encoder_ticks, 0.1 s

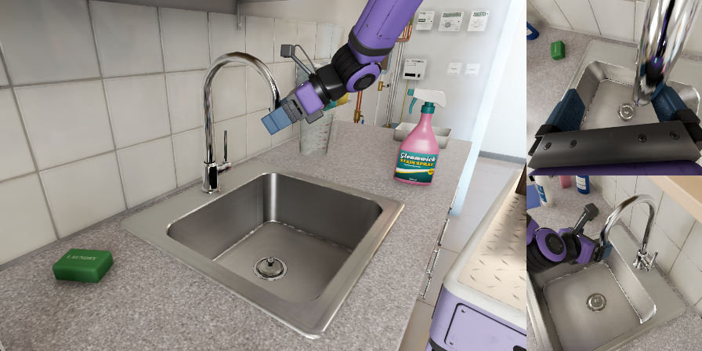R joints 51 27 -44 126 -64 -47 -131, 340 -665 1143, 48 -67 -57, -81 -58 -1, 94. Camera 821 -220 1298, -65 -64 -40, -71 71 1
2627,2355,1544,3476,1320,1511,562,94

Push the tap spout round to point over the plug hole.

2592,2346,1547,3484,1355,1550,560,94
